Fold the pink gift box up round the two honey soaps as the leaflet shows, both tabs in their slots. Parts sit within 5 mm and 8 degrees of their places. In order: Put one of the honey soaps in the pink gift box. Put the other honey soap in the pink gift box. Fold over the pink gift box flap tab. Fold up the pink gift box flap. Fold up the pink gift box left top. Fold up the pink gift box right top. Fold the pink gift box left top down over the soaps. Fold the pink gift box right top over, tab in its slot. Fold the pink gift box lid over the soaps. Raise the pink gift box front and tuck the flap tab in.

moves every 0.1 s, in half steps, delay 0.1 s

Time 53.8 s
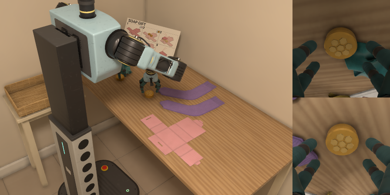C537 R512745596498598517400500491069t519458631i519543632m481543632r481457632e535662518 L463745640516599507458500591070t519543631i519457631m481457631r481543631e389652631

R500528498 L500528498
L501512496
hold
Rt500506500i500495500m500495500r500505500 Lt500495500i500506500m500506500r500494500
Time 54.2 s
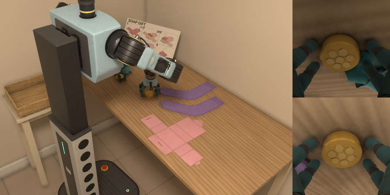C537 R511751596498598517400500491069t519458631i519543632m481543632r481457632e532665519 L464751640516599507458500591070t519543631i519457631m481457631r481543631e391655630

Rt500512500i500489500m500489500r500511500 Lt500489500i500512500m500512500r500488500
Rt500512500 Lt500489500
Rt500512500i500489500m500489500r500511500 Lt500488500i500512500m500512500r500488500
Rt500505500i500495499m500495499r500505499 Lt500498499i500504499m500504499r500496499
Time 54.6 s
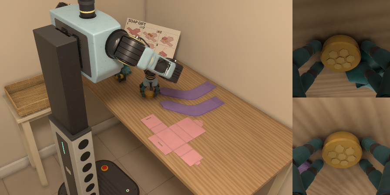C537 R511751596499598517400500491049t519468631i519534632m481534632r481466632e532665519 L464751640516599507458500591050t519533631i519467631m481467631r481533631e391655630

Rt500499500i500500499m500494500r500506500 Lt500495499i500508499m500508499r500492499
Rt500502499i500498499m500498499r500502499 Lt500492498i500514497m500511497r500489497
Rt500506499i500492499m500493499r500507499 Lt500491498r500488497
Rt500510498i500487498m500490497r500511497 Lr500490498
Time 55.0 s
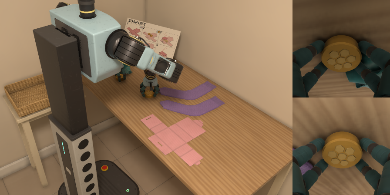C537 R511751596499598517400500491049t519469631i519534631m481530631r481471631e532665519 L464751640516599507458500591046t519531631i519469631m481472631r481528631e391655630

Rt500511498i500485497m500487497r500512497 Li500513497
Ri500485497
Rr500509498
hold
